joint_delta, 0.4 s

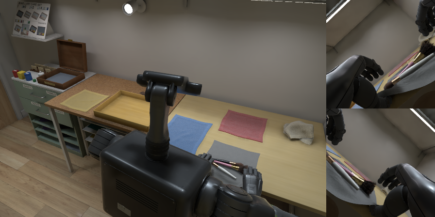R joints 63 69 -112 126 -68 -64 120, 442 -212 784, 80 17 -58, 54 25 81, 50, tips 15 14 124, 21 79 126, 4 80 126, -13 79 122, -28 82 109. L joints 44 14 -96 113 -57 -97 80, 419 -36 783, 81 3 -59, -59 10 -80, 50, tips 15 -14 124, 21 -79 125, 4 -79 125, -13 -80 122, -27 -82 109. Torso joints 198. Base. Camera -337 -272 1602, 71 46 -54, 54 -84 -1

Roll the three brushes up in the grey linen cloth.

R495499499498495497502487t500506500i500492500m500492500r500493500l500492500 L496499497496496500503487t500493500i500507500m500507500r500507500l500506500 B500500500
